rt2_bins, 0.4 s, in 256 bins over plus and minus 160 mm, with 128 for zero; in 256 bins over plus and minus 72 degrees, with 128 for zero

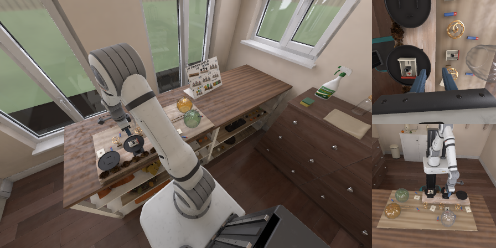R 576 71 176, 0 0 -100, 100 -5 0, 36. Base. Head -40 49. Camera -17 100 791, 50 -42 -76, -64 -77 0

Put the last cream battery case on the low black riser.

0 158 125 115 128 128 46 190 128 128 128 128 128
